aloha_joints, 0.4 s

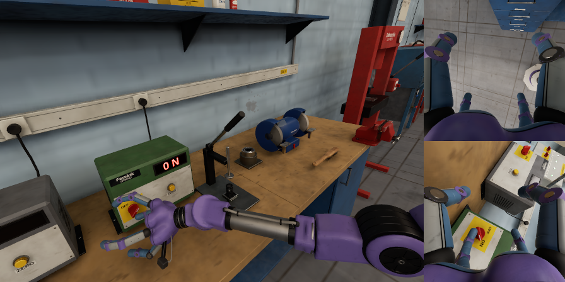R joints 52 -7 35 58 -24 -33, 984 -73 115, 89 38 -24, 35 -22 91, 140, tips 0 -80 179, 79 0 179, 0 79 179, -78 -2 179. L joints 17 126 130 -95 80 -48, 466 413 379, 39 14 -91, 46 -89 6, 195, tips 0 110 179, 110 0 179, 0 -110 179, -110 0 179. Camera 507 169 589, 46 -79 -41, -88 -47 -8
[0.291, 2.199, 2.261, -1.656, 1.392, -0.830, 1.00, 0.000, 0.110, 0.179, 0.110, 0.000, 0.179, 0.000, -0.110, 0.179, -0.110, 0.000, 0.179, 0.906, -0.116, 0.608, 1.020, -0.417, -0.578, 0.71, 0.000, -0.080, 0.179, 0.079, 0.000, 0.179, 0.000, 0.079, 0.179, -0.078, -0.002, 0.179]

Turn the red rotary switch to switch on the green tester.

[0.291, 2.199, 2.262, -1.656, 1.392, -0.830, 1.00, 0.000, 0.110, 0.179, 0.110, 0.000, 0.179, 0.000, -0.110, 0.179, -0.110, 0.000, 0.179, 0.696, -0.130, 1.050, 0.701, -0.619, -0.144, 0.55, 0.000, -0.062, 0.179, 0.060, 0.000, 0.179, 0.000, 0.060, 0.179, -0.082, 0.000, 0.179]
